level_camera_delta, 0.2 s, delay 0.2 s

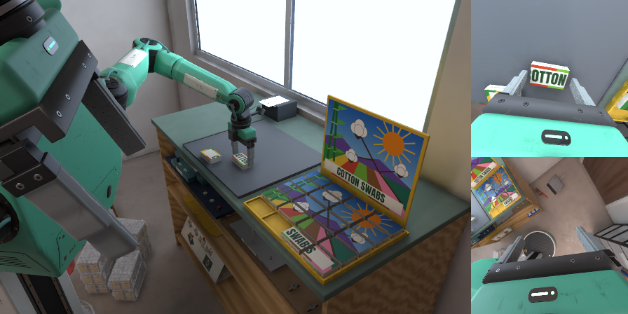R -95 153 225, 37 92 13, 15 8 -98, 110. L -3 634 1064, 1 100 0, 52 0 -85, 90. Base. Camera 673, -2 51 86, 100 5 0

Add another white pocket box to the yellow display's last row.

R500500500500500500500 L500506500500500500500 B500500500
